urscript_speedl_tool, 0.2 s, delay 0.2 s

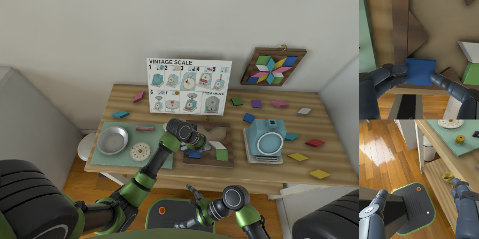R 20 770 52, -62 75 23, 37 2 93, 126, tips 0 -75 146, 12 74 147, -12 74 147. L 72 779 287, 2 100 0, 100 -2 -8, 41, tips 0 29 129, 12 -29 131, -12 -29 131. Base. Camera 1621, 0 86 52, 100 0 0

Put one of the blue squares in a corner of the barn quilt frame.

speedl(in_tool([0.000, 0.000, 0.000, 0.00, 0.00, 0.00]), a=5) # right
rq_move(0) # right
set_thumb([0.000, 0.000, 0.000]) # right
set_index([0.000, 0.000, 0.000]) # right
set_middle([0.000, 0.000, 0.000]) # right
speedl(in_tool([-0.001, 0.002, 0.020, 0.00, 0.00, 0.00]), a=5) # left
rq_move(201) # left
set_thumb([0.000, 0.000, 0.000]) # left
set_index([0.000, 0.000, 0.000]) # left
set_middle([0.000, 0.000, 0.000]) # left
set_base([0.000, 0.000, 0.00])
